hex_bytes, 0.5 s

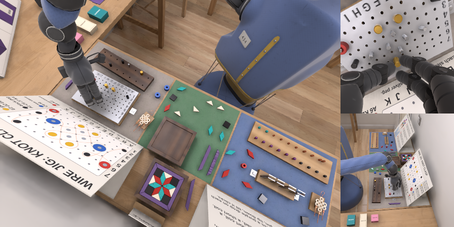R -250 582 265, -1 97 -25, 53 -21 -82, 2, tips 0 -14 176, 15 12 179, -15 8 177. Base. Camera 634, 6 94 34, 100 -6 0

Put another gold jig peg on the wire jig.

8038227A08017FD81CEC080077F80980087B806800843801800800800
